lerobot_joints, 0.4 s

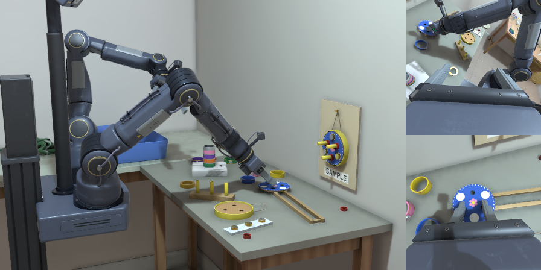R joints 9 45 18 96 73 -32 93, 650 -198 38, 69 -9 -72, -13 -99 0, 40. L joints -15 3 -3 107 36 65 119, 371 38 289, 2 -80 -60, -86 -33 40, 110. Torso joints 436. Base. Camera -172 -1765 579, 34 92 -21, 94 -35 -1
{"right_j1.pos": 9.0, "right_j2.pos": 45.4, "right_j3.pos": 17.8, "right_j4.pos": 95.9, "right_j5.pos": 72.9, "right_j6.pos": -32.0, "right_j7.pos": 93.0, "right_grip.pos": 36, "left_j1.pos": -15.1, "left_j2.pos": 3.3, "left_j3.pos": -2.8, "left_j4.pos": 107.4, "left_j5.pos": 35.9, "left_j6.pos": 64.8, "left_j7.pos": 119.5, "left_grip.pos": 100, "t1.pos": 436.0, "forward.pos": 0.0, "left.pos": 0.0, "turn_left.pos": 0.0}

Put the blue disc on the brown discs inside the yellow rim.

{"right_j1.pos": 9.3, "right_j2.pos": 46.5, "right_j3.pos": 17.6, "right_j4.pos": 96.0, "right_j5.pos": 70.3, "right_j6.pos": -32.1, "right_j7.pos": 95.3, "right_grip.pos": 36, "left_j1.pos": -15.1, "left_j2.pos": 3.3, "left_j3.pos": -2.8, "left_j4.pos": 107.4, "left_j5.pos": 35.9, "left_j6.pos": 64.8, "left_j7.pos": 119.5, "left_grip.pos": 100, "t1.pos": 436.0, "forward.pos": 0.0, "left.pos": 0.0, "turn_left.pos": 0.0}
